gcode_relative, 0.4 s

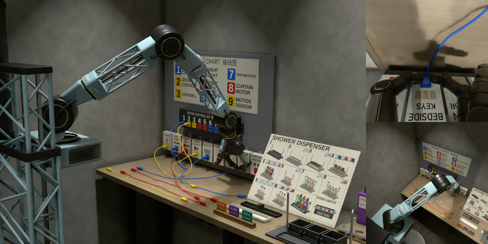R 823 -286 72, 41 2 -91, 4 100 4, 11, tips 0 -19 157, 30 121 160, 0 15 159, -30 125 156. Base. Camera -885 -1632 700, 69 70 -18, 71 -70 0

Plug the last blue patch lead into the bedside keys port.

G91 G1 X4.3 Y0.2 Z-0.8 A0.0 B0.0 C0.0 S0.0
